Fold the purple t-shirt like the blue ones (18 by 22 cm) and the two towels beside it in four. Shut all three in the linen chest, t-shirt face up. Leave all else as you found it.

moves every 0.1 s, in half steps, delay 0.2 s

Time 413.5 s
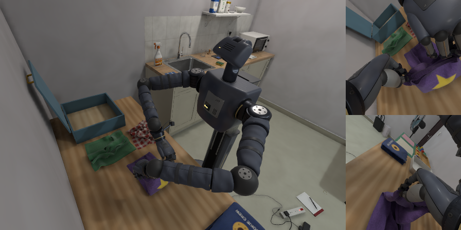C539 R514685384510598486559483421000t512540625i522551626m509553626r488547621l472548609e468626482 L485685363501600498562498422000t516462625i522448626m503454624r487453622l472451609e572620323

R506498495500498500500 L508500491500498500500
R505498496
R502500499e499492498
L500498500
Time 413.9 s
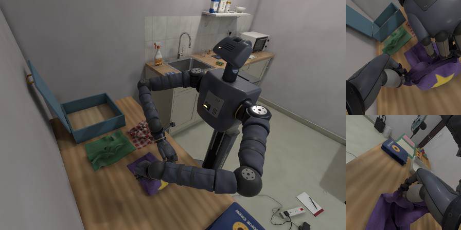C539 R515685383510598486560483422000t512540625i522551626m509553626r488547621l472548609e469626480 L486685361501600498563498423000t516462625i522448626m503454624r487453622l472451609e574620323

hold
hold
R494500508499500498500 L495500507
R488500516497500497500 L486500515499500498500
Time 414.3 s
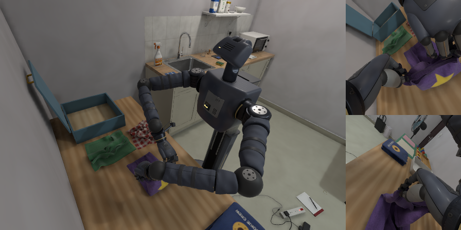C539 R515685383510598486560483422000t512540625i522551626m509553626r488547621l472548609e469625480 L487685361501600499564498423000t516462625i522448626m503454624r487453622l472451609e574620322

R480502525495498497500 L477502525497500497500
R472502532493498495500 L472502532496500498500
R469504535495498494500 L471502533495498497500
R472506535495498494500 L472504532
